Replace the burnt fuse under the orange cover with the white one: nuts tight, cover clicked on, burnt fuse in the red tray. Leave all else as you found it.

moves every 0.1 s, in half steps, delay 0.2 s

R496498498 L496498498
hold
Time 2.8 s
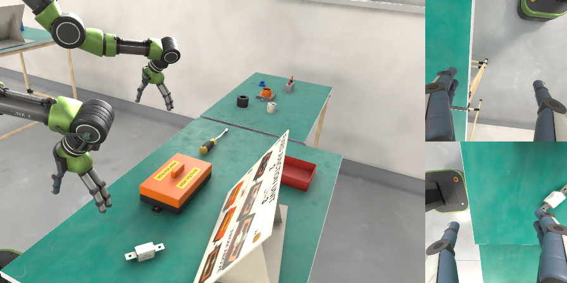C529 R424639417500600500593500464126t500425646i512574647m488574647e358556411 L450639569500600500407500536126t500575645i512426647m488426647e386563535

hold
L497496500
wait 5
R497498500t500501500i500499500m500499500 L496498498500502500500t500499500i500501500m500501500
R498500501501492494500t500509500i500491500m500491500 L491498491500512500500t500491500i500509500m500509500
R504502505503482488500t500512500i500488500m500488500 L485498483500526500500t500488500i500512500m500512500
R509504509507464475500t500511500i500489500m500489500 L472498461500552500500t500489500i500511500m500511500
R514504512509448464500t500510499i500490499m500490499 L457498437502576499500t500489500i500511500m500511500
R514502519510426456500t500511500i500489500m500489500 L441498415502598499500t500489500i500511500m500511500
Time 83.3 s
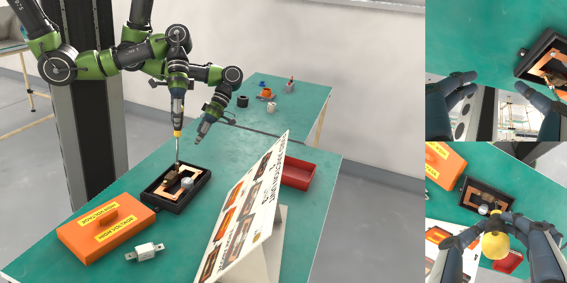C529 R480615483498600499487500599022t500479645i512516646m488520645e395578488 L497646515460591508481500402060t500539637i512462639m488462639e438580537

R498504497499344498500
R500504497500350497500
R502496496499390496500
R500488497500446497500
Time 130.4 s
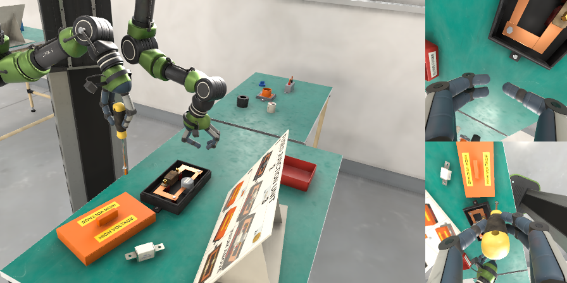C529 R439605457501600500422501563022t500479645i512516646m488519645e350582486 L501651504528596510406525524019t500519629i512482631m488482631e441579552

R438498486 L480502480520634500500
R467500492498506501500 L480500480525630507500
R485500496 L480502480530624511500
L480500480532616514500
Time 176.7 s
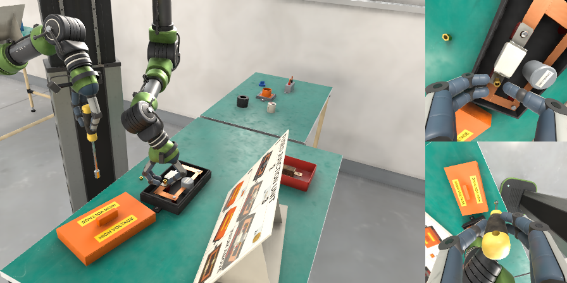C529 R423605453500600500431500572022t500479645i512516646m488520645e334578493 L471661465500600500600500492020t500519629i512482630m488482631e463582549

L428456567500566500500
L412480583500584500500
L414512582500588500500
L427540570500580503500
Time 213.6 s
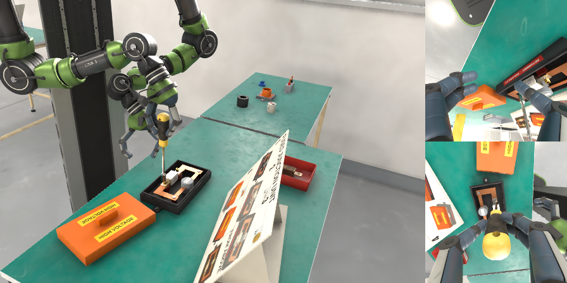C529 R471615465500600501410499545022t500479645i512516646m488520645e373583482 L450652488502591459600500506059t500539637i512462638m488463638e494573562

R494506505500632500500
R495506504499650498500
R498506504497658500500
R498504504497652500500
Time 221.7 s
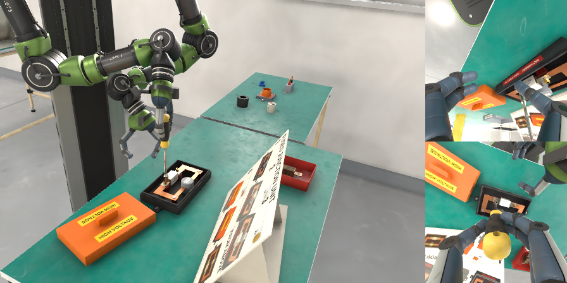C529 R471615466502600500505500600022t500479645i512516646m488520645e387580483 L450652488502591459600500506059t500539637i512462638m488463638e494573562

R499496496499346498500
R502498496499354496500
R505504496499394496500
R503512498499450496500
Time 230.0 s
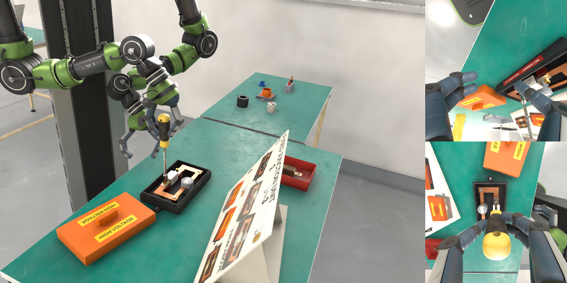C529 R471615465500600501407500536022t500479645i512516646m488520645e372583482 L450652488502591459600500506059t500539637i512462638m488463638e494573562

R496506501500534500500
R496506501500538500500
R497506502500540500500
R496506501500540500500
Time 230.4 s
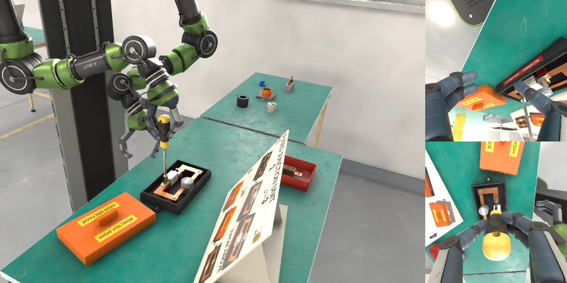C529 R471616465501600501412500548022t500479645i512516646m488520645e373583482 L450652488502591459600500506059t500539637i512462638m488463638e494573562

R496506501501540502500
R497506502501538502500
R497506502500528500500
hold
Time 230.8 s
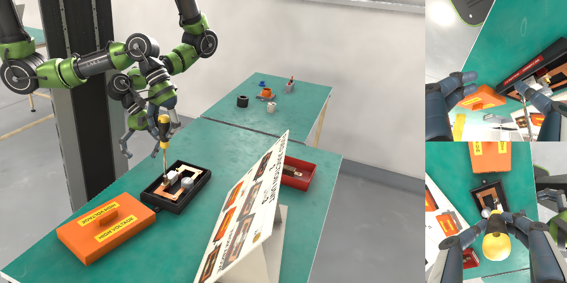C529 R471616465501600501425500566022t500479645i512516646m488520645e374583482 L450652488502591459600500506059t500539637i512462638m488463638e494573562

hold
hold
hold
R496506501501526502500
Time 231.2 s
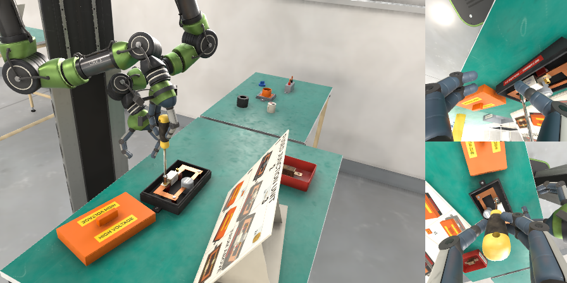C529 R471616465501600501431500573022t500479645i512516646m488520645e375583482 L450652488502591459600500506059t500539637i512462638m488463638e494573562

R496506501501552502500
R497506502501572502500
R497506502500574500500
R497504502498554501500
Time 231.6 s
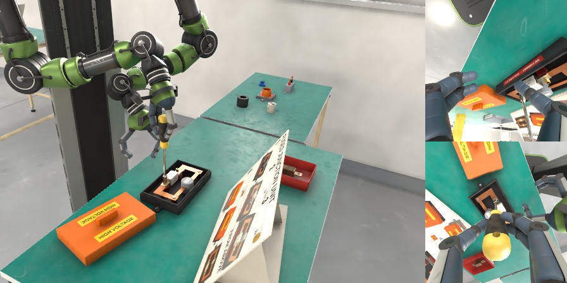C529 R471616465501600501444499583022t500479645i512516646m488520645e377582482 L450652488502591459600500506059t500539637i512462638m488463638e494573562

R497504502498530501500
hold
R497504500500504500500
hold
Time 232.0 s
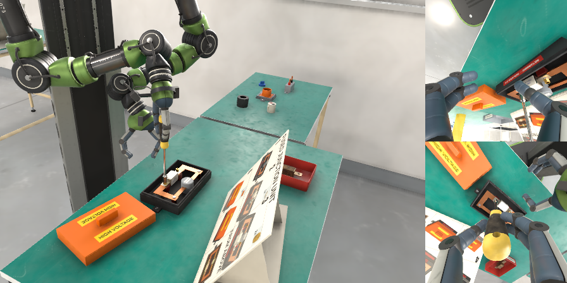C529 R471616466501600501470500595022t500479645i512516646m488520645e381582483 L450652488502591459600500506059t500539637i512462638m488463638e494573562

hold
R497506502500524500500
R497506502500548500500
R497506502500566500500
R497504502500570500500
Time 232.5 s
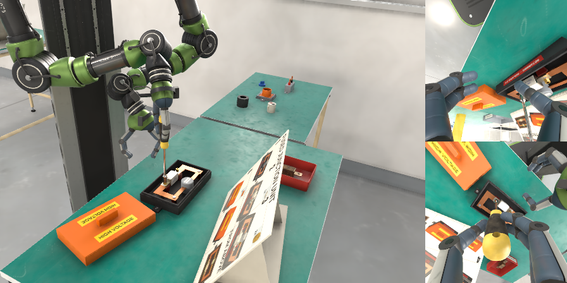C529 R471616466501600501473500596022t500479645i512516646m488520645e382581483 L450652488502591459600500506059t500539637i512462638m488463638e494573562

R498504501500552500500
hold
hold
hold
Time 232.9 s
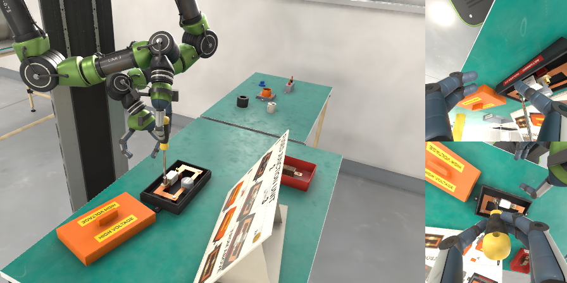C529 R471617466502600500509500600022t500479645i512516646m488520645e387580483 L450652488502591459600500506059t500539637i512462638m488463638e494573562

hold
hold
R497490500500492500500
R497484500500482500500
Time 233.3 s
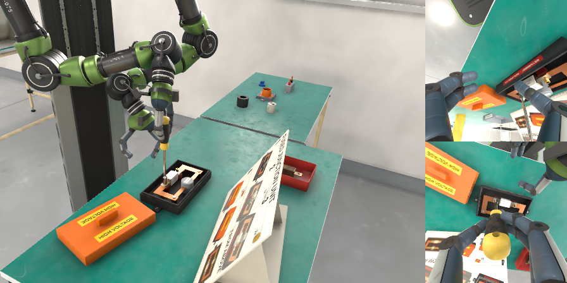C529 R471617466502600500513500599022t500479645i512516646m488520645e388580483 L450652488502591459600500506059t500539637i512462638m488463638e494573562

R497484500500460500500
R496488501500444500500
R496496501500450500500
hold
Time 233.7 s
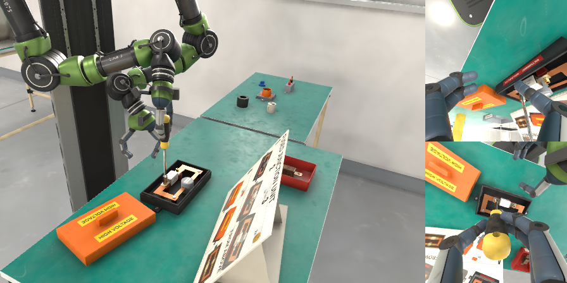C529 R471615466501600501504499600022t500479645i512516646m488520645e387580483 L450652488502591459600500506059t500539637i512462638m488463638e494573562

R497498500
hold
hold
hold
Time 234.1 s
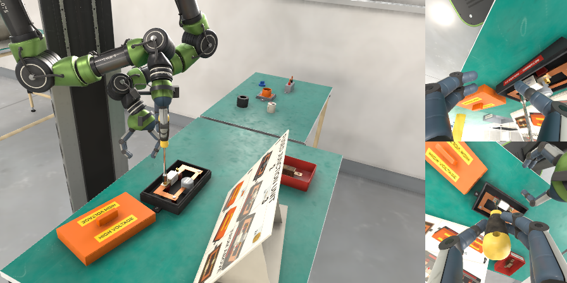C529 R471615466501600501482499598022t500479645i512516646m488520645e384581483 L450652488502591459600500506059t500539637i512462638m488463638e494573562

hold
R496500501498500501500
R496506501
R498512501500496500500
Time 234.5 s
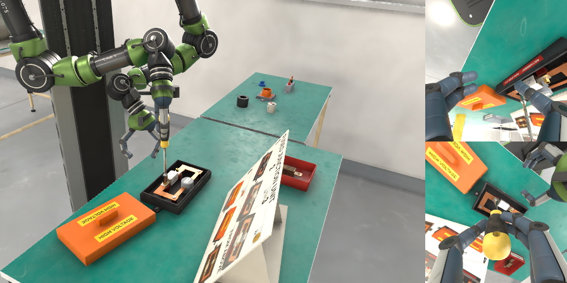C529 R471615466501600501482499598022t500479645i512516646m488520645e384581483 L450652488502591459600500506059t500539637i512462638m488463638e494573562

R498510501500478500500
R497506500500456500500
R496506498500440500500
R496506498500432500500
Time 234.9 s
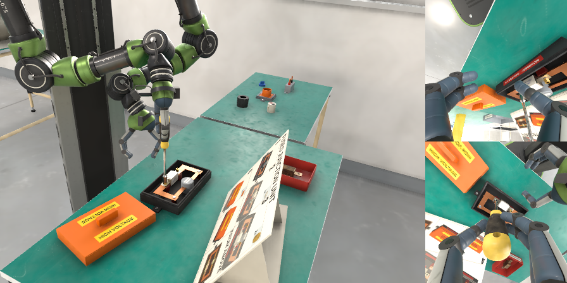C529 R471616466501600500476500597022t500479645i512516646m488520645e383581483 L450652488502591459600500506059t500539637i512462638m488463638e494573562

R496506498500430500500
R499506498500428500500
R499506498500428500500
R499506498500432500500
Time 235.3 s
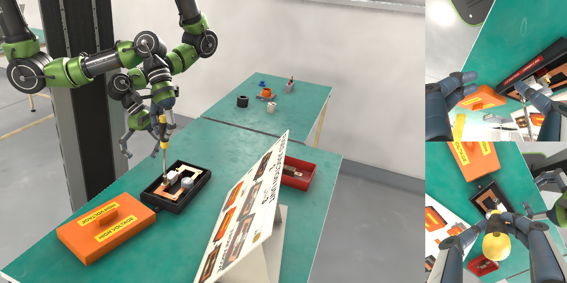C529 R471616466500600501442500581022t500479645i512516646m488520645e378582483 L450652488502591459600500506059t500539637i512462638m488463638e494573562

R497506500499452498500
hold
hold
hold
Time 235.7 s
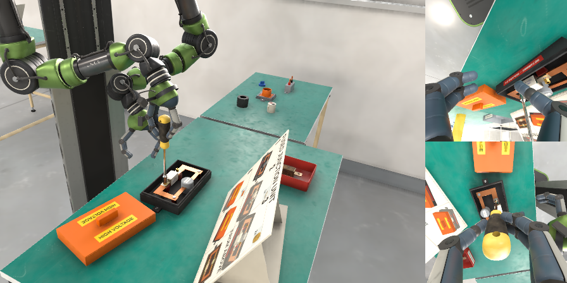C529 R471616465500600500418500557022t500479645i512516646m488520645e374583482 L450652488502591459600500506059t500539637i512462638m488463638e494573562

hold
R497498502500538500500
R495498504500576500500
R495498504500608500500
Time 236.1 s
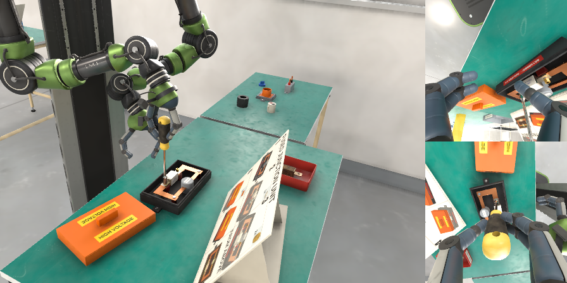C529 R471617465500600500417500556022t500479645i512516646m488520645e373583482 L450652488502591459600500506059t500539637i512462638m488463638e494573562

R497498502500612500500
R498496501500584500500
Rt500526489i500480491m500474488
hold
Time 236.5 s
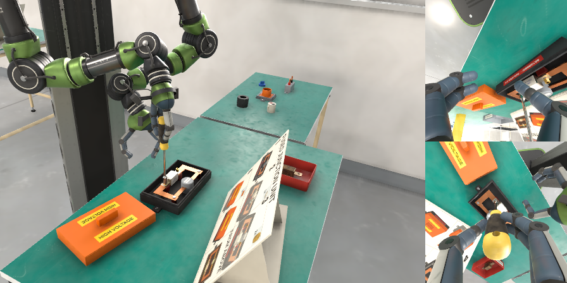C529 R471617466500600501459499591022t500479645i512516646m488520645e378582483 L450652488502591459600500506059t500539637i512462638m488463638e494573562

hold
hold
hold
R497498502500534500500
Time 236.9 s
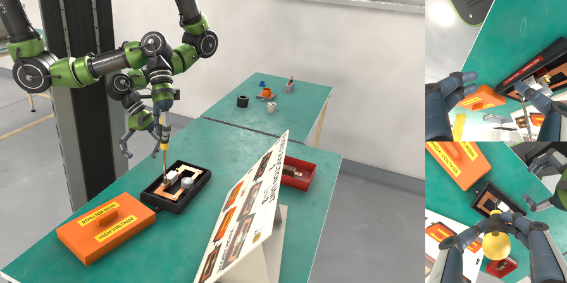C529 R471617466500600501471499596022t500479645i512516646m488520645e382582483 L450652488502591459600500506059t500539637i512462638m488463638e494573562

R497498502500562500500
R498498504500560500500
hold
hold
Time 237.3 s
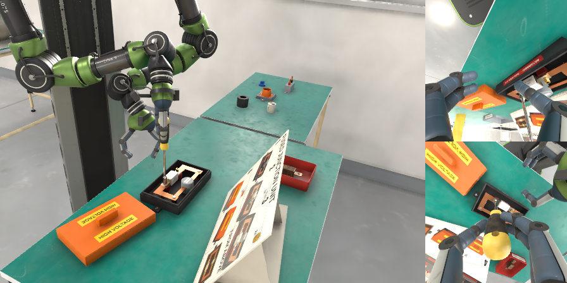C529 R471617466501600501489499599022t500479645i512516646m488520645e384581483 L450652488502591459600500506059t500539637i512462638m488463638e494573562

R496498501500506500500
hold
R497498500500504500500
hold
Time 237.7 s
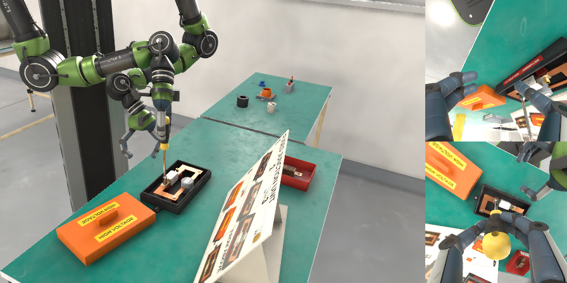C529 R471617466500600501499499600022t500479645i512516646m488520645e386581483 L450652488502591459600500506059t500539637i512462638m488463638e494573562

hold
R497496500500496500500
R496494501500490500500
R496490501500490500500
